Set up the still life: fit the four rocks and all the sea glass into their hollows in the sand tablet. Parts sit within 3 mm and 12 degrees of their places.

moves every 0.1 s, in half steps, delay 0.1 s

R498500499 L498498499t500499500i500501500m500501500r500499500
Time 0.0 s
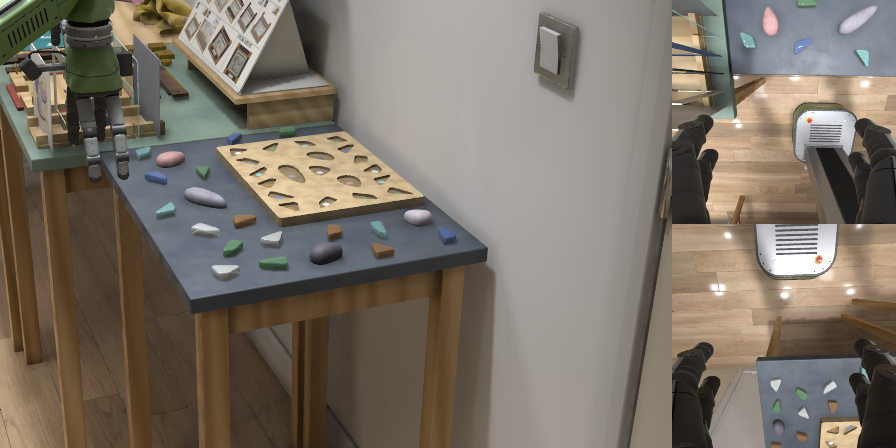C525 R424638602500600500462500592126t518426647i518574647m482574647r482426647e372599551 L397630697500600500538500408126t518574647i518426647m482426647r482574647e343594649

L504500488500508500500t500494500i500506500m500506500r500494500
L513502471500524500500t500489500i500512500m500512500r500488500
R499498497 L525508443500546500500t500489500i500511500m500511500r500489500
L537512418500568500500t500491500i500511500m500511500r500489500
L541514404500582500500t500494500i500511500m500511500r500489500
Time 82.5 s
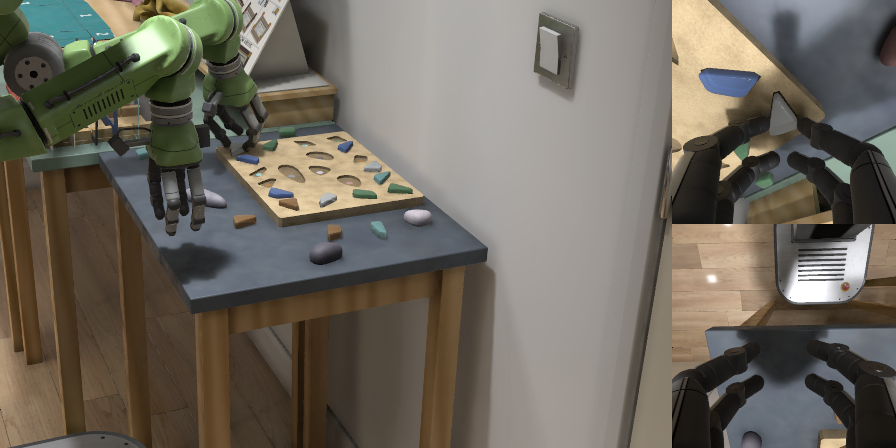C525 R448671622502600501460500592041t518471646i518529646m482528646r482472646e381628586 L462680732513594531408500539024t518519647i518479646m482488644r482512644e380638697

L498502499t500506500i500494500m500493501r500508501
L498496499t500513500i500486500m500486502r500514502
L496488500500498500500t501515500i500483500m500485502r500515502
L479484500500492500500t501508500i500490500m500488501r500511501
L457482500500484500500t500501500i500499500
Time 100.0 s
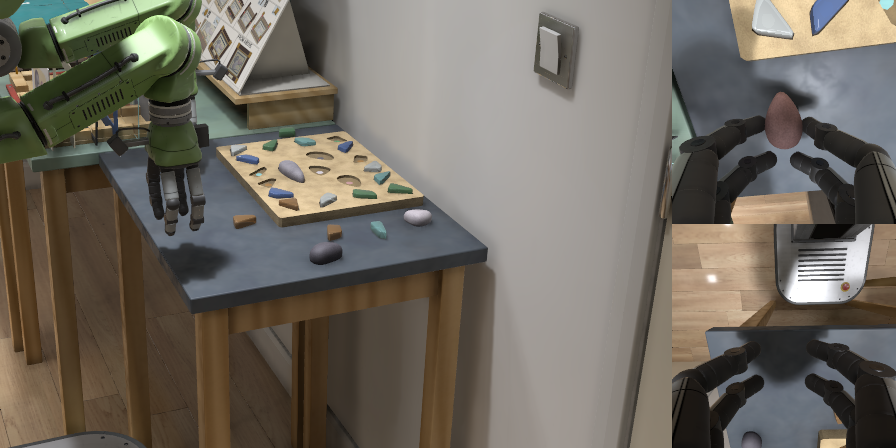C525 R447671622502600501460500592041t518471646i518529646m482528646r482472646e382629586 L441675715499600500515500401031t518523646i518476647m482486644r482514644e369627694

L615494475500564500500e603516527
L617498475498564499500
L617500475499564497500
L617498475499564497500
L619498476499564497500
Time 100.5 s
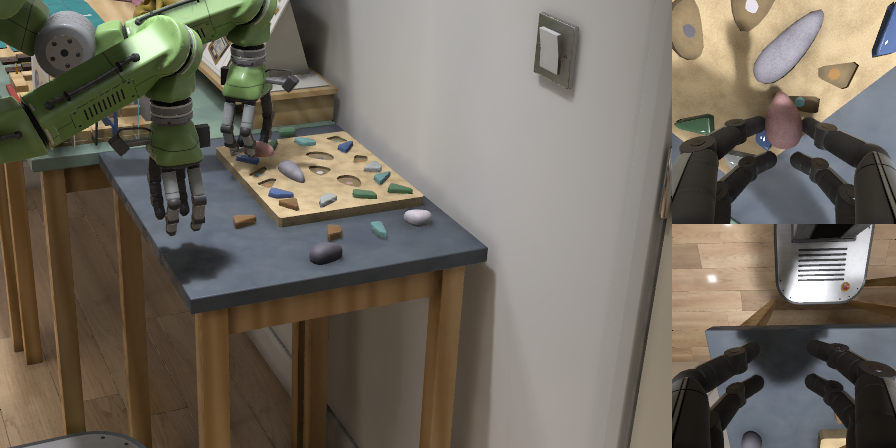C525 R448671622502600500460500592041t518471646i518529646m482528646r482472646e382629586 L470675709499600500460500408031t518523646i518476647m482486644r482514644e393629699

L619502475499564497500
L619504475499564497500
L611510477499560497500
L597514479499554497500
L566516485498540495500
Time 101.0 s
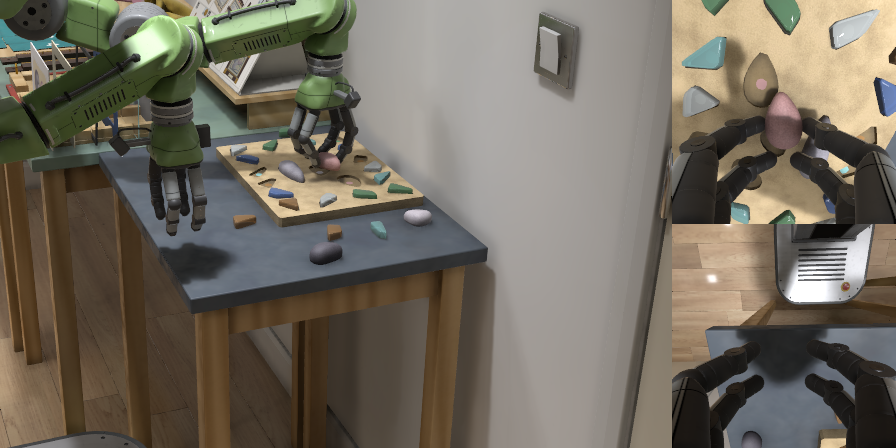C525 R448671622502600500460500592041t518471646i518529646m482528646r482472646e382629586 L502677702498600500416498446031t518523646i518476647m482486644r482514644e424625699

L539512491498524495500
L515508497500512496500
L504502502
hold
hold
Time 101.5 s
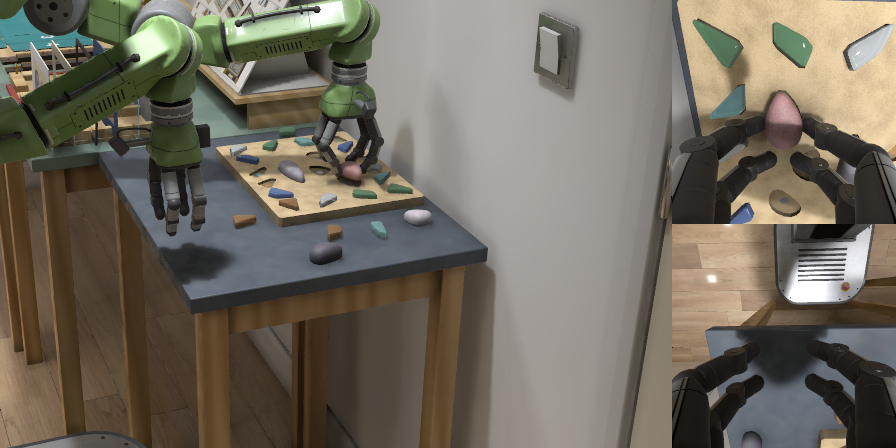C525 R448671622502600501460500592041t518471646i518529646m482528646r482472646e381629586 L510679700500600500408500461031t518523646i518476647m482486644r482514644e433622698

hold
hold
hold
L495498502
hold
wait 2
